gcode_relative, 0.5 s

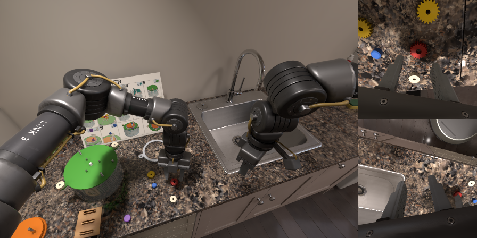R 429 -158 211, 0 0 -100, -79 61 0, 35. L 450 71 54, -18 1 -98, 0 -100 -1, 44. Base. Camera 131 11 673, 72 9 -69, 13 -99 0

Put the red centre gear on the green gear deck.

T2 G91 G1 X0.4 Y1.4 Z-34.0
